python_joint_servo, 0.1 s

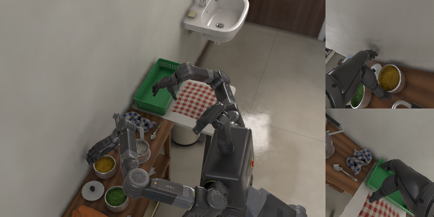R joints 80 68 -28 122 76 -104 41, 456 -329 173, 0 0 -100, 100 0 0, 96, tips 15 -12 123, 21 106 124, 4 106 125, -13 107 122, -28 104 102. L joints 121 14 -100 81 64 -98 103, 640 88 117, 11 9 -99, -76 -64 -14, 96, tips 15 23 117, 21 -117 117, 4 -118 119, -12 -118 115, -28 -115 95. Torso joints 145. Base. Camera 34 998 1656, 21 -63 -75, -95 -31 -1
right.servo_j([1.394, 1.183, -0.482, 2.134, 1.324, -1.809, 0.723])
right.gripper.move(0.096)
right.move_thumb(0.015, -0.012, 0.123)
right.move_index(0.021, 0.106, 0.124)
right.move_middle(0.004, 0.106, 0.125)
right.move_ring(-0.013, 0.107, 0.122)
right.move_little(-0.028, 0.104, 0.102)
left.servo_j([2.106, 0.242, -1.753, 1.410, 1.122, -1.717, 1.794])
left.gripper.move(0.096)
left.move_thumb(0.015, 0.023, 0.117)
left.move_index(0.021, -0.117, 0.117)
left.move_middle(0.004, -0.118, 0.119)
left.move_ring(-0.012, -0.118, 0.115)
left.move_little(-0.028, -0.115, 0.095)
torso.move(0.145)
base.move(0.000, 0.000, 0.000)

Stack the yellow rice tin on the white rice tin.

right.servo_j([1.392, 1.185, -0.482, 2.136, 1.324, -1.808, 0.724])
left.servo_j([2.077, 0.245, -1.780, 1.429, 1.108, -1.691, 1.832])
left.move_index(0.021, -0.117, 0.118)
